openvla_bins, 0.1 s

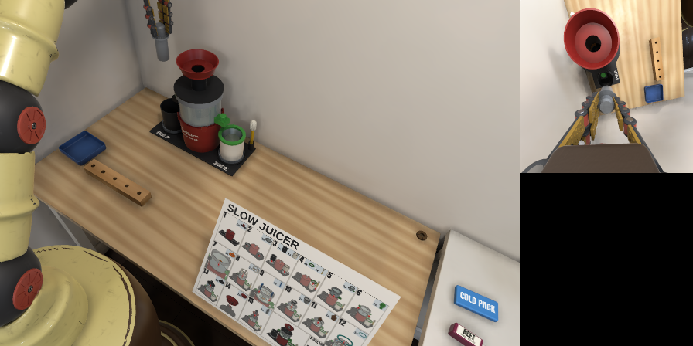R -291 -425 959, -10 62 78, -67 54 -51, 29. Base. Camera 904, 9 -62 -78

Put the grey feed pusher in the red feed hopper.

138 123 114 128 128 128 40 128 128 128
